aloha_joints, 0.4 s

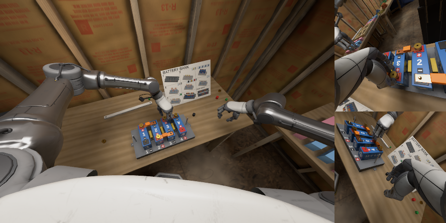R joints 24 77 -46 127 70 -41 -5, 505 -301 193, 1 0 -100, 55 83 1, 29, tips 15 28 134, 26 73 135, 7 73 135, -11 44 71. L joints 67 44 -85 103 107 -52 -62, 514 60 142, 0 1 -100, 52 85 1, 27, tips 15 -29 135, 26 -72 135, 7 -72 135, -11 -43 71. Torso joints 923. Base. Head 5 55. Camera 128 6 761, 57 5 -82, 9 -100 0
[1.175, 0.764, -1.476, 1.802, 1.866, -0.901, -1.090, 0.26, 0.015, -0.029, 0.135, 0.026, -0.072, 0.135, 0.007, -0.072, 0.135, -0.011, -0.043, 0.071, 0.414, 1.342, -0.807, 2.208, 1.217, -0.715, -0.085, 0.28, 0.015, 0.028, 0.134, 0.026, 0.073, 0.135, 0.007, 0.073, 0.135, -0.011, 0.044, 0.071, 0.923, 0.000, 0.000, 0.000, 0.093, 0.961]

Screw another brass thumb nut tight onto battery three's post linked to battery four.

[0.940, 0.877, -1.413, 2.056, 1.026, -0.694, 0.057, 0.26, 0.015, -0.029, 0.135, 0.026, -0.072, 0.135, 0.007, -0.073, 0.135, -0.011, -0.043, 0.071, 0.415, 1.341, -0.808, 2.208, 1.216, -0.716, -0.084, 0.27, 0.015, 0.028, 0.134, 0.026, 0.073, 0.136, 0.006, 0.074, 0.135, -0.011, 0.044, 0.070, 0.924, 0.000, 0.000, 0.000, 0.095, 0.961]
